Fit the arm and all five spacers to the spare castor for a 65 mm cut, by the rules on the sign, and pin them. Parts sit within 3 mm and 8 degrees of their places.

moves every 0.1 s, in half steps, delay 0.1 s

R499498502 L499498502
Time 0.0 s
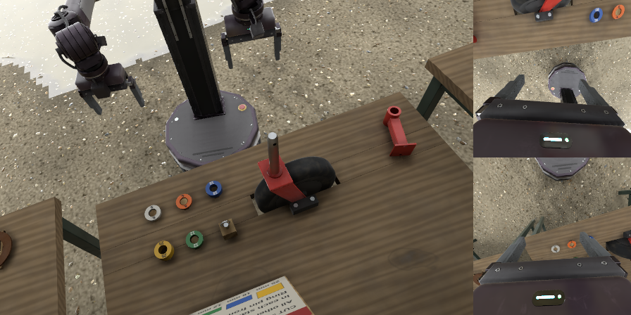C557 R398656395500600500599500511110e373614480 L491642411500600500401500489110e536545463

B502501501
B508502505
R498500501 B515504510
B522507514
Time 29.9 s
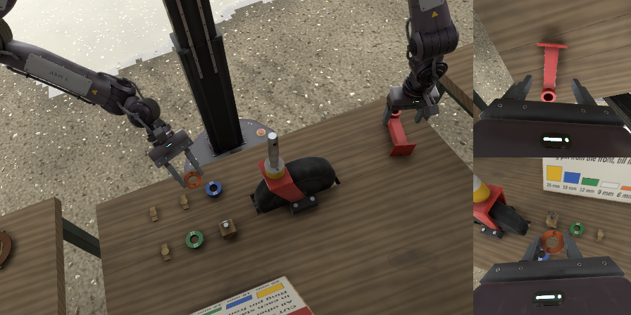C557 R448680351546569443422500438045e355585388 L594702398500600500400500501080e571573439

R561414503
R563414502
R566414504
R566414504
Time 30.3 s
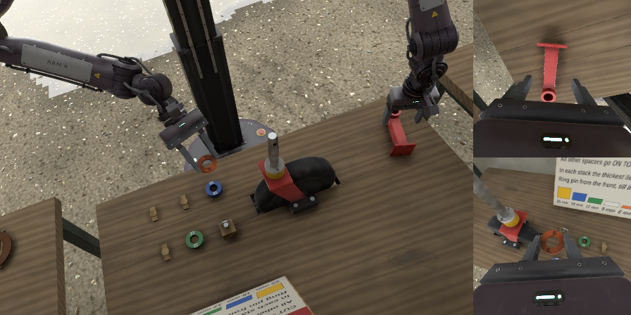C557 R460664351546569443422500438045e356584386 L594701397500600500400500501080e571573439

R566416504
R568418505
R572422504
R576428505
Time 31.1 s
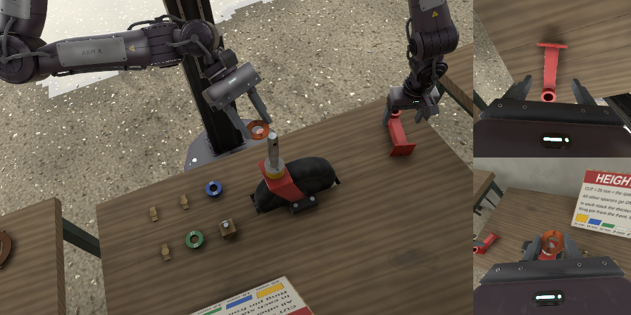C557 R495636352546568443422500438045e377593378 L594702398500600500400500501080e571573439

R525516501
R503506503
hold
hold
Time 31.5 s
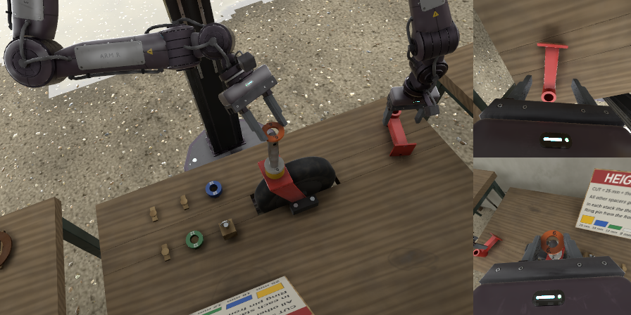C557 R500639351546568443422500438045e385596377 L594702397500600500400500501080e571573440

hold
hold
R499498502e504508505 L499502502
Re502516506 L498508501e497510490
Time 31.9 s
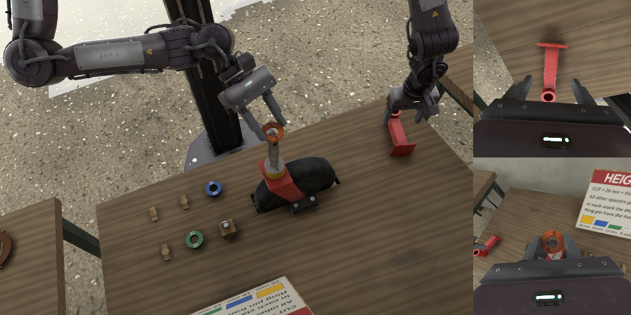C557 R500639351546568443422500438045e385596377 L594702398500600500400500501080e571573440

Re502526506 L496516501e497518490
R496498501e502534508 L496522501e496528495
Re503538510 L498526501e497532497
Re503536510 L498524501e497530497
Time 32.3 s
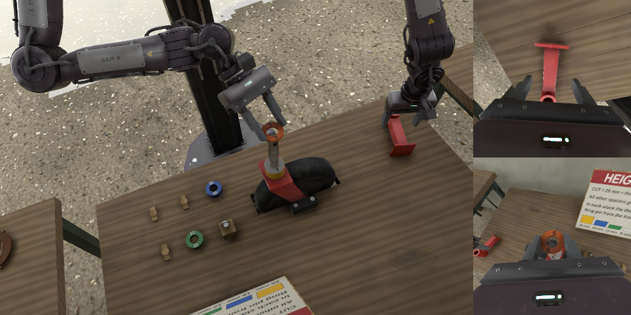C557 R500639351546569443422500438045e384600377 L594706398500600500400500501080e571576439

R499500502e504530507 L498518501e497524497
Re504518505 L498510501
hold
R496498501
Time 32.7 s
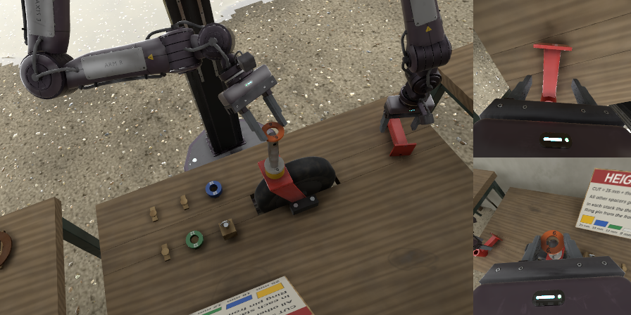C557 R500639352546568443422500438045e385606378 L594710397500600500400500501080e571581439

hold
hold
hold
R498510501
R496520501e501498498
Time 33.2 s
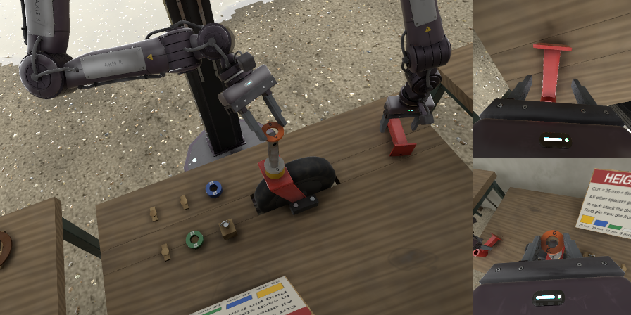C557 R500639351546568443422500438045e384606378 L594710397500600500400500501080e571581439

R494524502e501498498
R496528501e503498497
R497546503e507498496
R496564501e510500497
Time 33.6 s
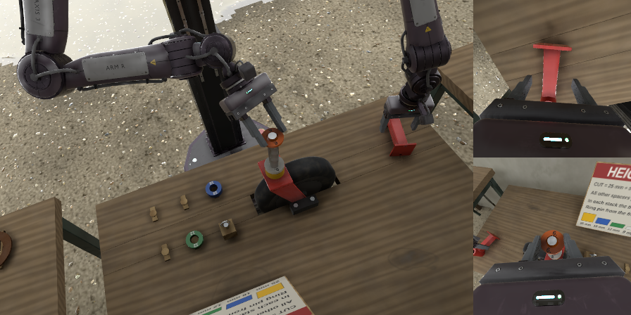C557 R500646351546568443422500438045e384605377 L594710397500600500400500501080e571581439

R498574501e513504500
R498576501e516508504 L497500503500500500480
R496572501e516512506 L500518506
R496564501e517512508 L505538509
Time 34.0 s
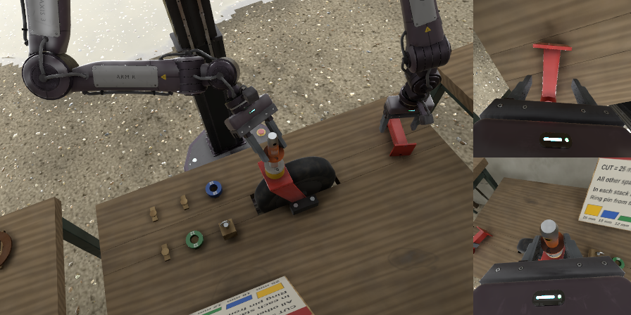C557 R500662351546568443422500438045e387605377 L594711398500600500400500501080e570581439

R497546503e513510509 L502542508
R496526501500500500525 L499532504498500501460
R496514501 L497520503498500499460
R497510503 L497508503499500498460
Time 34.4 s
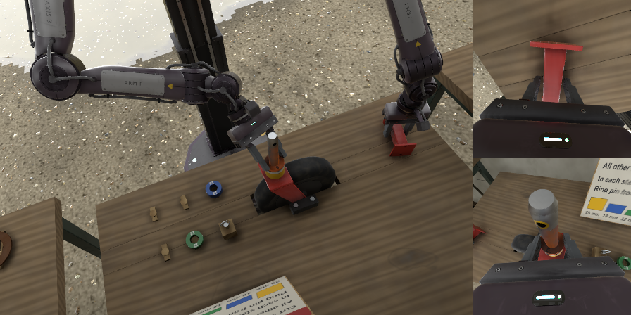C557 R500671351546568443422500438045e389607378 L595720399499600500400499501039e564590436

L496502501500500500468
R498502501 L496500501500500500500
hold
hold
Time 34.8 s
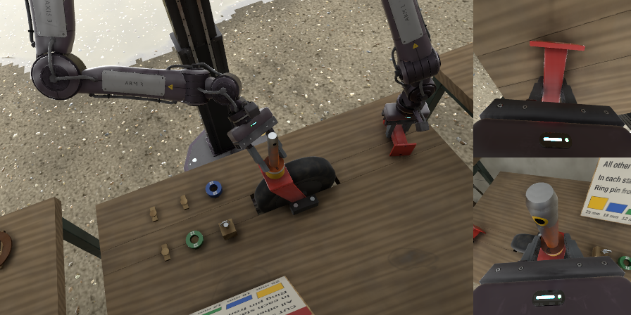C557 R500672351546568443422501438055e389607378 L595720399500600499400500501030e562592435

hold
hold
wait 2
L496502501
R496498501
